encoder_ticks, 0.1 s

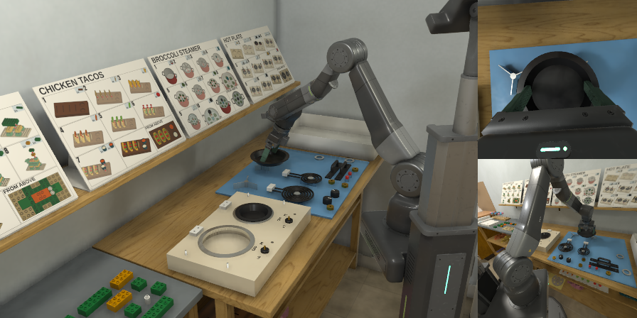R joints -45 44 79 10 34 -22, 529 413 108, 21 35 -91, 86 -50 0, 106. Torso joints 454. Base. Camera -1192 588 830, 92 -3 -39, -4 -100 -3
1534,2548,2942,2163,2438,1801,106,454,0,0,2048

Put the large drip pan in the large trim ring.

1461,2508,3010,2121,2403,1900,110,454,0,0,2048
